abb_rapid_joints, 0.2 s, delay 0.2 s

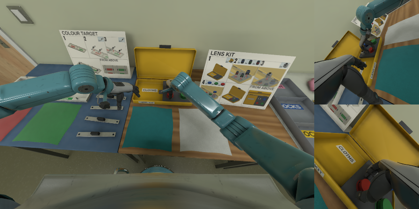R joints 47 14 -48 87 14 -77 42, 575 -77 52, 1 0 -100, 100 9 1, 48, tips 16 15 124, 21 77 125, 4 78 125. L joints 75 54 -79 122 60 -57 27, 450 139 142, 0 0 -100, -71 71 0, 96, tips 15 11 123, 21 -104 125, 4 -105 125. Torso joints 311. Base. Head 0 55. Camera 139 0 556, 57 0 -82, 0 -100 0
T_ROB_R: MoveAbsJ [47.1,13.7,-48.0,87.3,13.5,-76.7,42.1], vmax, fine, tool0;
T_ROB_R: g_MoveTo 47.6;
T_ROB_R: Set_thumb [15.9,15.3,124.0];
T_ROB_R: Set_index [21.2,77.5,125.4];
T_ROB_R: Set_middle [4.2,78.5,124.9];
T_ROB_L: MoveAbsJ [75.2,54.1,-79.4,122.4,59.6,-56.7,26.6], vmax, fine, tool0;
T_ROB_L: g_MoveTo 96.0;
T_ROB_L: Set_thumb [15.2,11.0,123.4];
T_ROB_L: Set_index [21.1,-104.0,124.8];
T_ROB_L: Set_middle [4.1,-105.0,125.3];
Set_torso [311.3];
Set_base [0.0,0.0,0.0];
Set_head [-0.1,55.0];

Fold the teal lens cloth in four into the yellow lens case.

T_ROB_R: MoveAbsJ [48.5,15.6,-46.1,94.7,15.9,-84.6,41.5], vmax, fine, tool0;
T_ROB_R: g_MoveTo 48.1;
T_ROB_R: Set_thumb [15.0,15.5,124.0];
T_ROB_R: Set_index [21.2,78.3,125.3];
T_ROB_R: Set_middle [4.3,78.3,124.9];
T_ROB_L: MoveAbsJ [71.4,47.4,-80.0,124.9,47.5,-62.7,41.6], vmax, fine, tool0;
T_ROB_L: g_MoveTo 62.5;
T_ROB_L: Set_thumb [15.4,-9.1,124.5];
T_ROB_L: Set_index [21.1,-84.3,125.6];
T_ROB_L: Set_middle [4.2,-84.3,125.3];
Set_base [0.0,0.1,0.0];
Set_head [0.0,55.0];
